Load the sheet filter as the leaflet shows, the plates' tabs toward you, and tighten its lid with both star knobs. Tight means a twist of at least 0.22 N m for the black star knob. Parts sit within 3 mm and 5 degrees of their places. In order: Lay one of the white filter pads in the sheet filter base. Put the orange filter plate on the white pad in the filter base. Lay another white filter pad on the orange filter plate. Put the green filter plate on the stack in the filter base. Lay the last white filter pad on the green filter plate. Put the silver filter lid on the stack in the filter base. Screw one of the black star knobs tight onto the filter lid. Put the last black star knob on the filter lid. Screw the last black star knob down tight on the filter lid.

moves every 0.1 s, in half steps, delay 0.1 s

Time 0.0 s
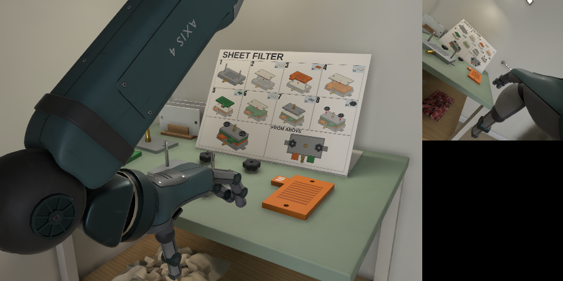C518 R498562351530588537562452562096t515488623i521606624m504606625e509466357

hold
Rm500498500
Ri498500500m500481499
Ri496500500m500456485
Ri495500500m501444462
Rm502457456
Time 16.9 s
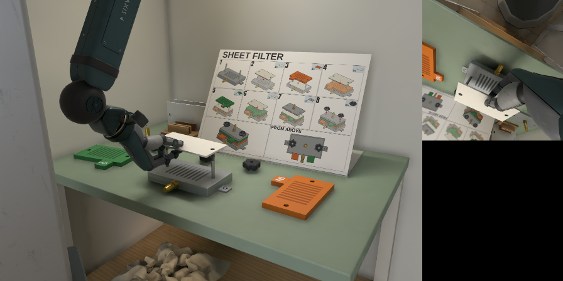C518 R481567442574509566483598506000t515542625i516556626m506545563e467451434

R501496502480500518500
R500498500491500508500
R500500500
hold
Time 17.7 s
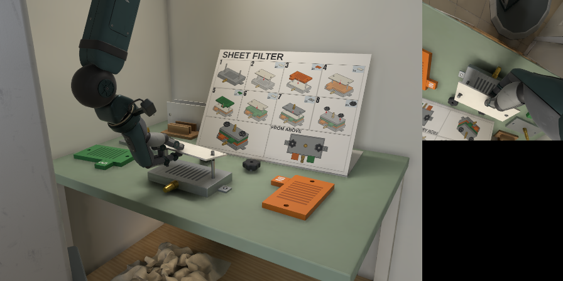C518 R482568442572526564472596493000t515542625i516556626m506545563e467442434

R501528502484502515500
R501530502489502512500
R501528502
R501516502
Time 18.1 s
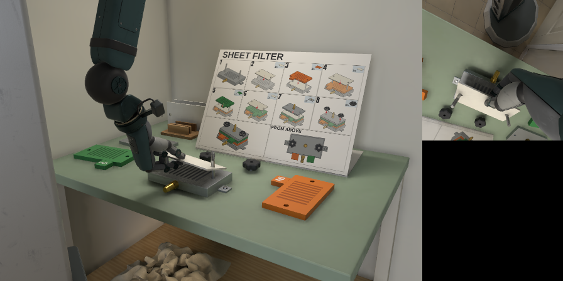C518 R482574442570539560463592484000t515542625i516556626m506545563e467441434

R500506500
hold
hold
R500498500t501509497i502489496
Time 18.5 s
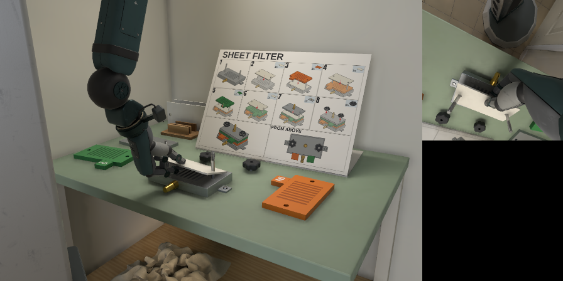C518 R482576442570539560462591484000t515542625i516556626m506545563e467443434

Rt500503499i500496499
Rt500499500i500501500
R499500498t500497500i499503500
R490500492t500495500i499505500
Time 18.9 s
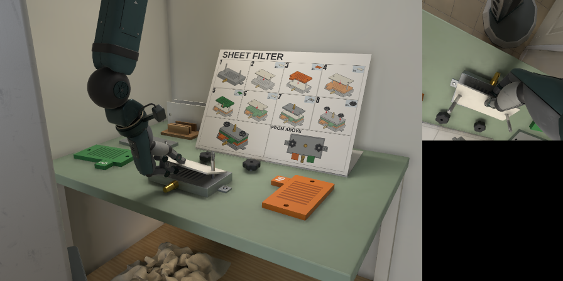C518 R482576442570539560462591484000t515541625i516557626m506545563e467442434

R479500483500498500500t500489499i499508499m500499505
R467496471t500491500m500499504
R462488467500498500500t501495500i500503500m500499508
R468474473500498500500i500499500m500500504
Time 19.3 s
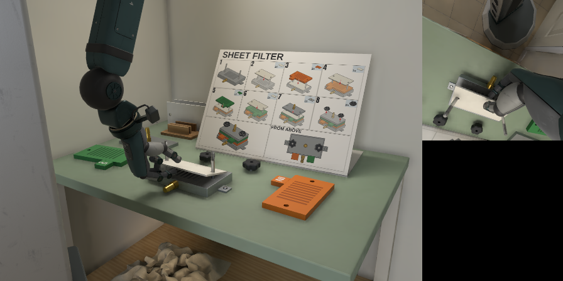C518 R478576439569539561463591483006t515533624i515564625m507544566e467443434

R480464484m500501504
R490472492m500500502
Rm500500502
Ri500499500m500500502
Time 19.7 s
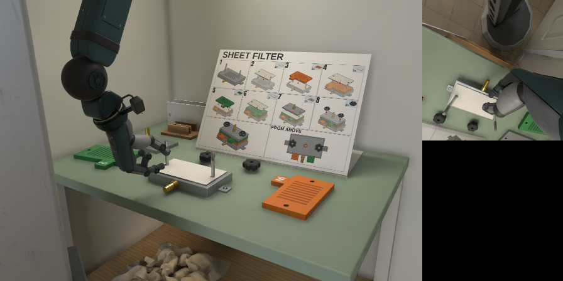C518 R473570435569540561463591483007t515531624i515563625m507544571e466440435

Rm500500502
hold
Rm499500502
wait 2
R511486498502508503500t500488500i500512500
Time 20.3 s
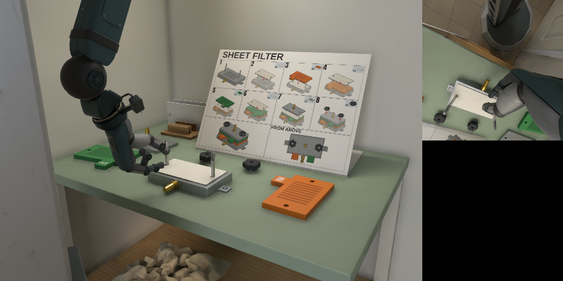C518 R473570435569539561463591483007t515531625i515562625m506544574e466440435

R521470496506520506500t500482500i500518500
R537454495515540512500
R552446495521556517500
R559450499526566521500
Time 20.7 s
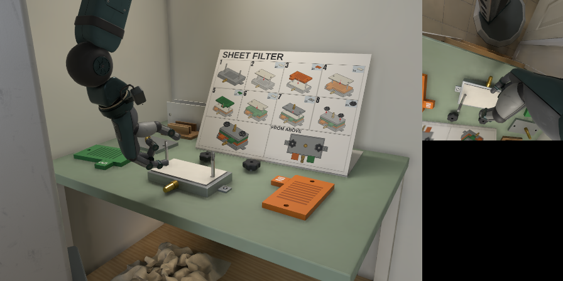C518 R479563434577540550455589497031t515515625i515579625m506544575e468433432

R563460505529568522500
R563472509530568521500
R563482512533570521500
R561490513534570523500
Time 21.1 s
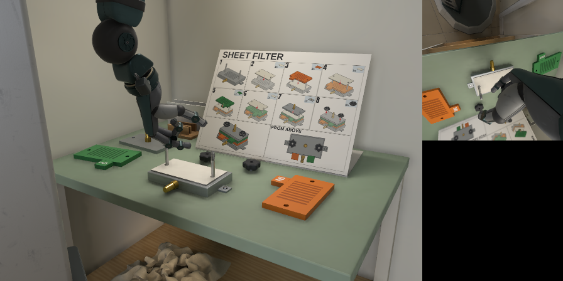C518 R492556433587546518451578538034t515513624i515580625m506544575e470421426

R561496513534568523500
R562500514534568523500
R560506516536568522500
R561510517538568521500
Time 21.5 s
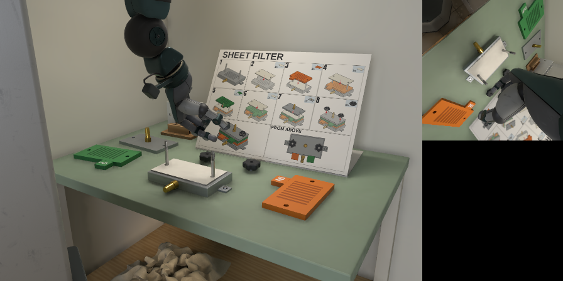C518 R504556435580559489468557576034t515513625i515580625m506544575e473418422

R563516516538566521500
R566522517538566521500
R566526517539566523500
R568532516540566521500
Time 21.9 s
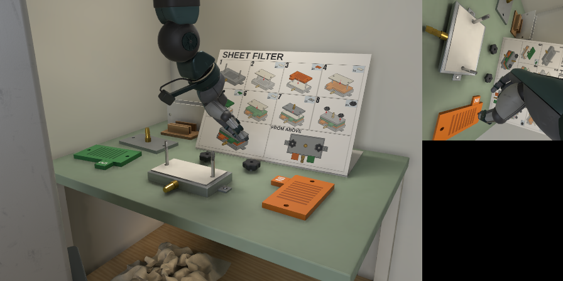C518 R517560438560575474503531595034t515513625i515580625m506544575e477421418

R570538516541566519500
R574550514541562519500
R573554512537558516500
R558548508529544512500
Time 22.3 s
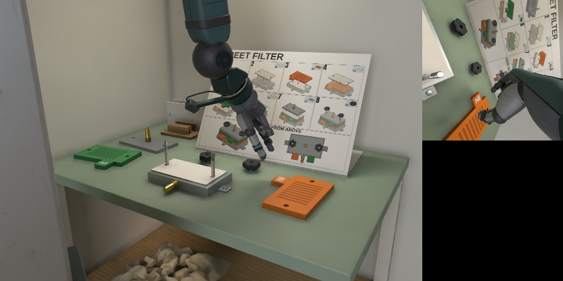C518 R531570441536590475543508590034t515513625i515580625m506544575e483431415

R538534506519528507500
R517518503
R506506501503504501500
hold
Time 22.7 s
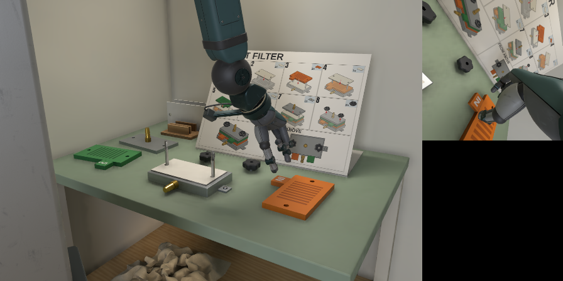C518 R538576442527594480558501582034t515513625i515580625m506544575e485441412

hold
hold
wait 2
R497520499
R497540499
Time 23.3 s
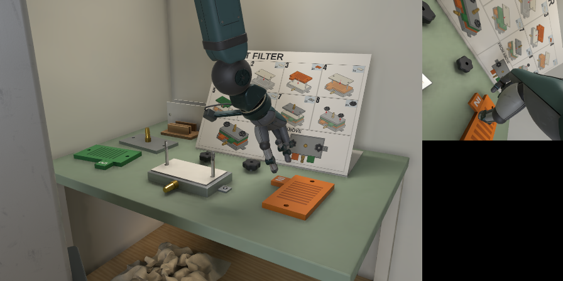C518 R538576442527594480558500581034t515513625i515580625m506544575e485442412

R496550498
R498544501
R498528501
R500510500
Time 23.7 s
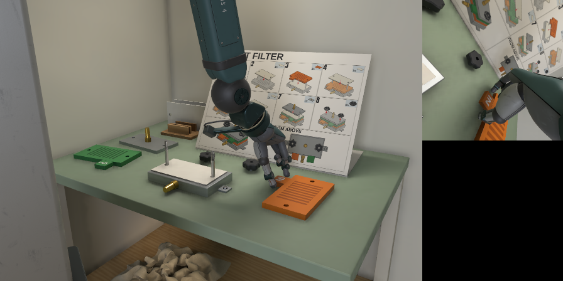C518 R537585442527594480558500581034t515513625i515580625m506544575e485450412

hold
hold
Rt500506500i500495500
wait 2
Rt500505500i500495500
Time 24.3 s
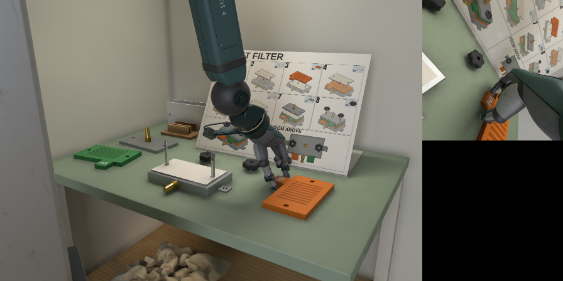C518 R537586442527594480558500581030t515516625i515578625m506544575e485451412

hold
Rt501504500i500495500
Rt501505500i500495500
Rt501505500i500495500
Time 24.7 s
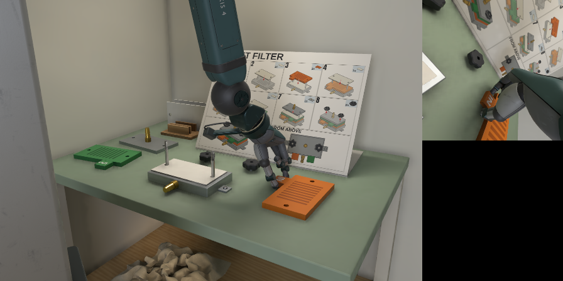C518 R537586442527594480558500581025t514520625i515575625m506544574e485451412

Rt501505500i500495500
Rt501506500i500495500
Ri501494500
Rt501506500i501494500
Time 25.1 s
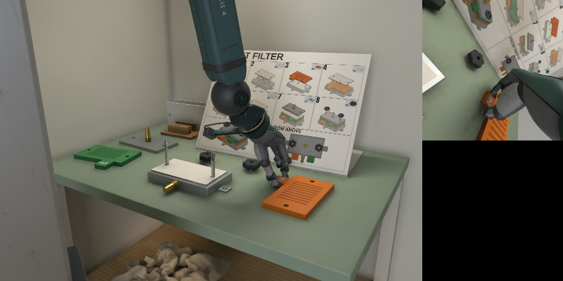C518 R537586442527594480558500581019t514524625i515572626m506544574e485451412

Rt501502499i501498499
Rt501509498i501491498m500500499
R497502499500500500500t502516496i502484496m501500497
Rt502521494i502479494
R497502499i503480494m500500497
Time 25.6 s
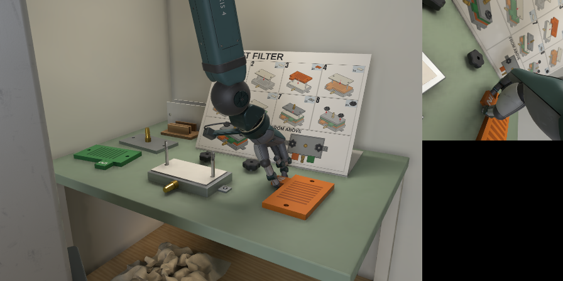C518 R537586442528594481558500581016t514526625i515570625m506544573e485451412

R492502495497494495500m500500497
R485504488493488490500t503520494m500500497
R475504480489482483500m500500497
R470506476486476478500
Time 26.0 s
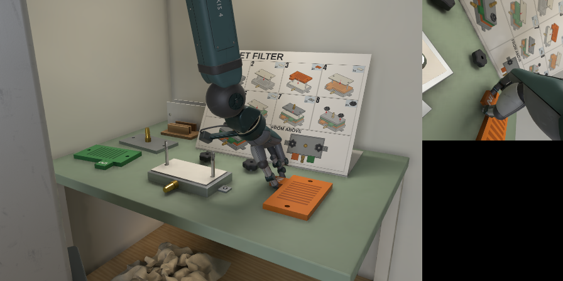C518 R536586440533592480554499584015t514527624i516570625m507544569e485451412

R466506474485474474500m500500497
R468506473485476474500
R471506474486476471500
R475506476488478470500m500500497
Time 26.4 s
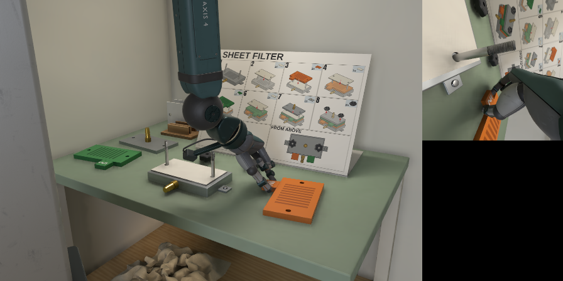C518 R530586436553582479538499592015t515527624i516570625m506544566e484453413

R479506478490484473500
R486506483491488479500
R493504490
hold
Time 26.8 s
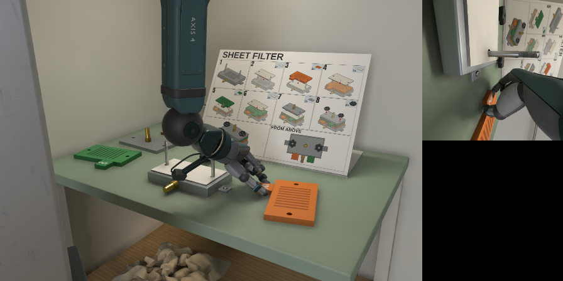C518 R527586432568571481528500596015t515527624i516570625m506544563e484458413

R499502496499500498500
hold
hold
Rt502514496i501485496m500501499
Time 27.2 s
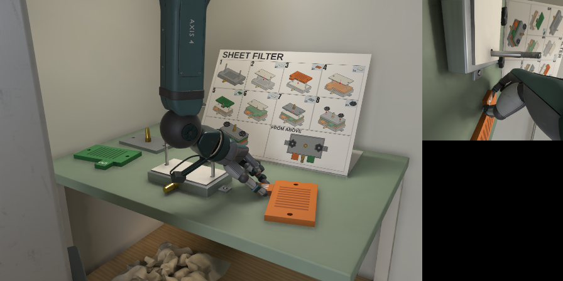C518 R527586432569570481527500596016t515526624i515570625m506545563e484458412

Rt500505499i500495499m500501500
Rt500499500i500501500m500499500
R500500500t500497500i501503500m500499501
Rt501495500i501505500
Rt501481500i501517500m500500505
Rt501471500i501533499m500500506
Rt501466498i501537495m500499507
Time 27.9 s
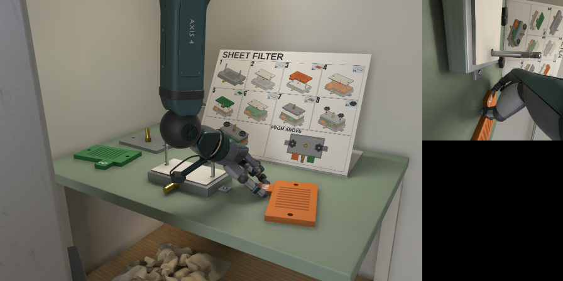C518 R527586432569570481527500596025t515520624i516577625m506544564e484458412

Rt500474496i501529492m500500506
Rt500489498i500507498m500500505
Rt500498500i499496502
Ri499492504
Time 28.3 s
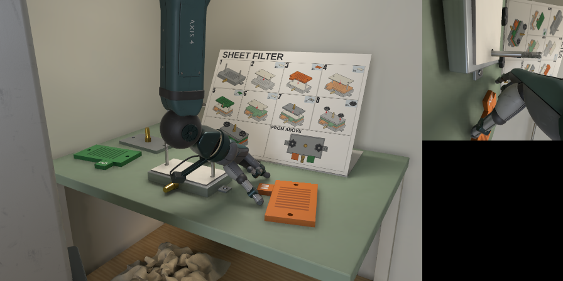C518 R527586432569570481527500596078t515486622i516614620m506543573e484458412

hold
hold
hold
hold
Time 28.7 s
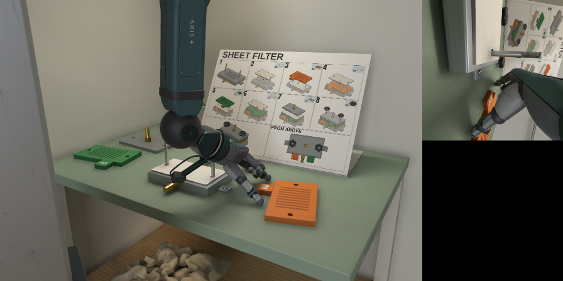C518 R527586432569570481527500596071t516487623i516604624m506543574e484458412

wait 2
R500498500
R500492500
R500486500
R500478500
R500472500
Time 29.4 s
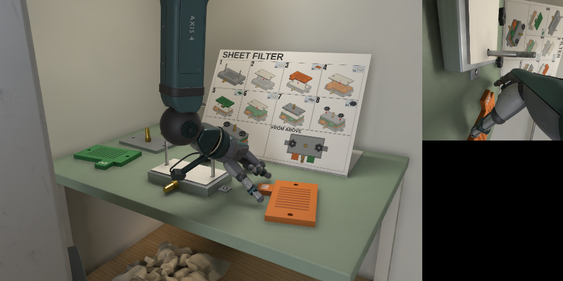C518 R527584432569570481527500596071t516487623i516604624m506543574e484457412

R500478500
hold
hold
hold
R502496499506506506500
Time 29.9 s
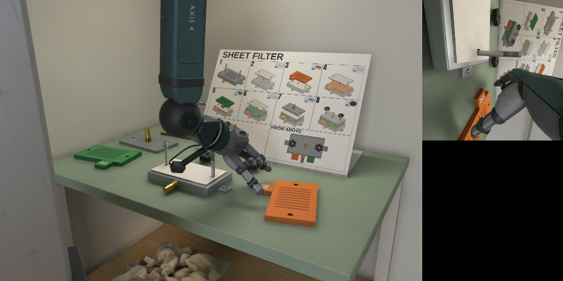C518 R527581432569570481527500596071t516487623i516604624m506543574e484453413

R505490497516516513500
R513482491530532521500
R521480484540544529500
R525480479548552533500
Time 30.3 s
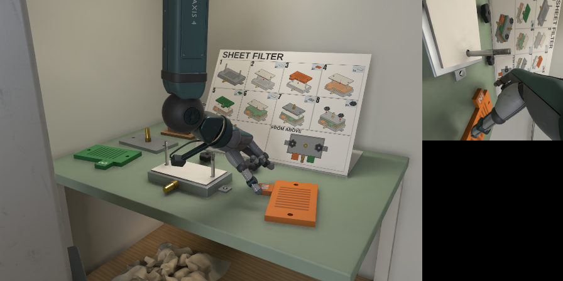C518 R528579431560578482538492592071t516487623i516604624m506543574e485450411

R527484475549556535500
R527486473551558534500
R529488471551558531500
R530492469550560529500
